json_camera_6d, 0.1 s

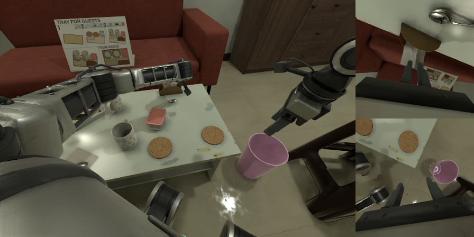R 274 15 390, -13 58 81, 66 -56 50, 60. L -31 -205 706, -26 -14 96, -92 32 -20, 15. Base. Head 28 48. Camera 500, 0 -67 -74
{"right": {"position": [0.274, 0.015, 0.390], "rotation": [-0.740, -0.596, 0.311, 0.660, -0.558, 0.503], "gripper": 0.060}, "left": {"position": [-0.031, -0.205, 0.706], "rotation": [0.278, 0.936, 0.215, -0.925, 0.321, -0.204], "gripper": 0.015}, "base": [0.000, 0.000, 0.000], "head": [0.492, 0.839]}

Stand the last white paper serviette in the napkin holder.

{"right": {"position": [0.274, 0.015, 0.390], "rotation": [-0.740, -0.596, 0.310, 0.660, -0.558, 0.502], "gripper": 0.060}, "left": {"position": [-0.030, -0.190, 0.665], "rotation": [0.337, 0.937, 0.087, -0.908, 0.348, -0.234], "gripper": 0.018}, "base": [0.000, 0.000, 0.000], "head": [0.490, 0.838]}
